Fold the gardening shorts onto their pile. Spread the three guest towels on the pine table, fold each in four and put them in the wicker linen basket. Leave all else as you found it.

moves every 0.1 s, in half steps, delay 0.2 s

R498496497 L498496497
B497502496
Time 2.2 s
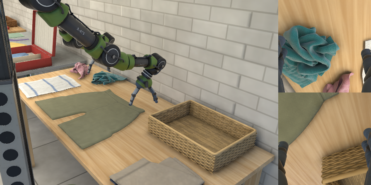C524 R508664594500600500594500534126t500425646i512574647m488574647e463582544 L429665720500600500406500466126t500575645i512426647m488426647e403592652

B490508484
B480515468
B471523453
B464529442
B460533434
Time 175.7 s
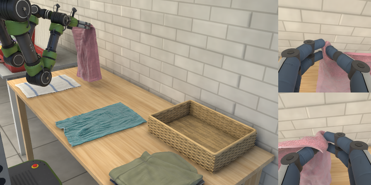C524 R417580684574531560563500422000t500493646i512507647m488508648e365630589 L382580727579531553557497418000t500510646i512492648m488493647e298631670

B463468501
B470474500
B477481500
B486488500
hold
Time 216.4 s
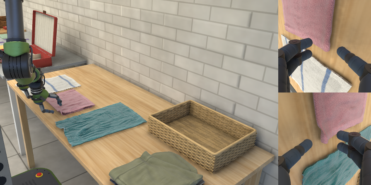C524 R383678600551577539562436545046t500468646i512531646m488531646e379587510 L344679646549577541442564450046t500532646i512469647m488469647e253582645

R533466536501524516500 L510470501482478502500
R538464540502526518500 L512468500481476500500
R540464546504528521500 L513468498479474502500
R541468547505528523500 L515470497477472501500
R539472549506528524500 L518474498477472501500
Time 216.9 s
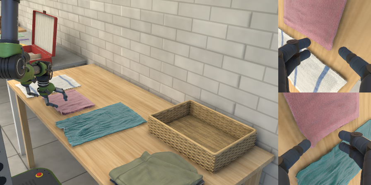C524 R390672608548582531576444532048t500467645i512532646m488532646e368589515 L346673646542582538451556433048t500533646i512468647m488468647e253582636

R537480545506528524500 L518482498475470502500
R534486545506530524500 L519488497475470502500
R533492543505530526500 L518492495475468502500
R530494545505530526500 L519496492475468502500
R527496545505530526500 L519498492477468501500
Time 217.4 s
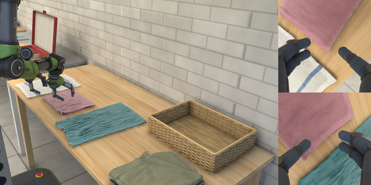C524 R397668616539588526589457514048t500467645i512532646m488532646e363592524 L349670645534588532465543417048t500533646i512468647m488468647e256583629

R525498546505532523500 L521498491477468501500
R522500545504532521500 L521498489477468501500
R521500546503532522500 L523500487478466503500
R519502547502534521500 L525500486479466502500
R517502548500534519500 L523502485481466503500
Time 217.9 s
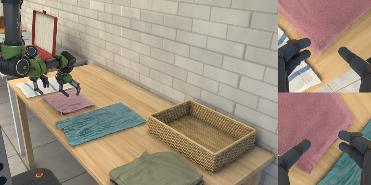C524 R402669626528594521596473491048t500467645i512532646m488532646e365595536 L353670643526594523487527405048t500533646i512468647m488468647e261586625

R516504549500536519500 L525502484482466502500
R513504549499536517500 L527504482483464504500
R512506547499536517500 L526508481484464505500
R510508548498536516500 L527508480484464505500
R506512549497536517500 L526510478484464505500
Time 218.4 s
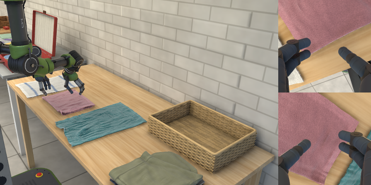C524 R406670637519597514593487464048t500467645i512532646m488532646e371596549 L359671640518597516514513402048t500533646i512468647m488468647e267589627

R504514550497536517500 L528512477484464505500
R500516548497536514500 L530514476486464504500
R501518545497534514500 L530518476487466506500
R499520542498532511500 L528518477489468505500
R496518538497530509500 L525518479490470507500
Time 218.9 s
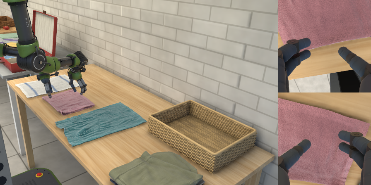C524 R407674648510599508581496441048t500467645i512532646m488532646e376596559 L365675635510599509539504408048t500533646i512468647m488468647e272591630

R496518534498528508500 L522516479492472505500
R494516528497524507500 L518514481493476504500
R494514523497520507500 L515512483495480503500
R495512518498516504500 L513510487497486502500
R495506511499510503500 L509506492498490501500
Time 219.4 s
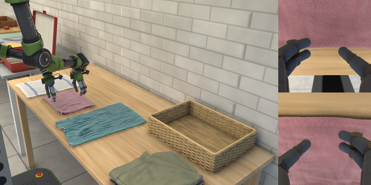C524 R406678655505600504568499427048t500467645i512532646m488532646e380595566 L370679631505600504556501417048t500533646i512468647m488468647e277593633

hold
hold
hold
hold
hold
L496496498
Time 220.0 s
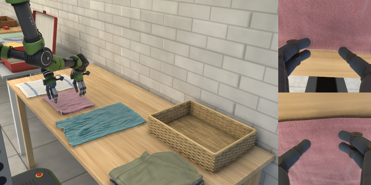C524 R405680657504600503565500424048t500467645i512532646m488532646e380594568 L371680630504600504560501420048t500533646i512468647m488468647e278593634

hold
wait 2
R498504497498500501500 L502506499498500501500
R498514497498502504500 L503514501497498502500
R498524497498504504500 L506524501495496503500
R498528497496504505500 L507528503496496505500
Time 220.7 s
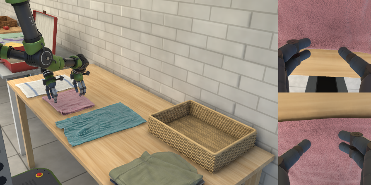C524 R405680656504600503565500424048t500467645i512532646m488532646e380594568 L371680630504600503560500420048t500533646i512468647m488468647e279593634

R497528495496504505500 L506530501496496505500
R495524496 L506526501496496505500
R496514498499502503500
R496506498
R498500497
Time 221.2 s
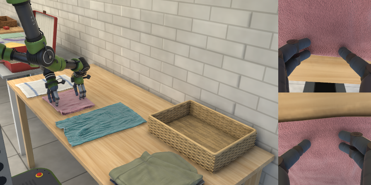C524 R405686656500600500563500422048t500467645i512532646m488532646e382593571 L372686631500600500562500422048t500533646i512468647m488468647e284594634

hold
hold
hold
R499498498 L499500498
R499500498 L499502498
R499502498 L499502498
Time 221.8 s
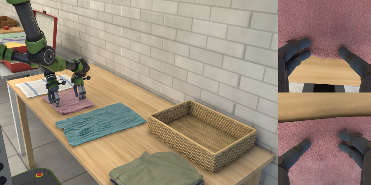C524 R405687656500600500563500422048t500467645i512532646m488532646e382593571 L372687631500600500562500422048t500533646i512468646m488468647e284594634

R499504498 L499502498
L499502498
R499502498
L497502499
hold
Ri500500501
